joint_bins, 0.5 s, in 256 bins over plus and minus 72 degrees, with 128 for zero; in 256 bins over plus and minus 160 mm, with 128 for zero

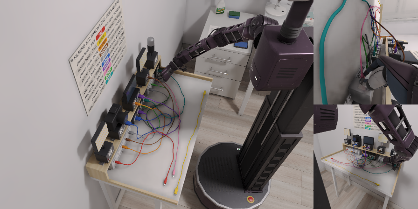R joints 21 47 -50 51 -21 26 8, 509 -358 825, 70 -23 -68, 31 95 0, 0, tips 13 31 104, 13 49 105, 5 38 53, -8 36 47, -17 32 46. Torso joints 824. Base. Camera 550 803 2048, -2 -62 -78, -100 3 0

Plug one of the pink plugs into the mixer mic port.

130 127 127 124 127 132 128 0 127 126 129 127 129 129 128 127 132 128 126 133 127 128 129 128 128 128 128
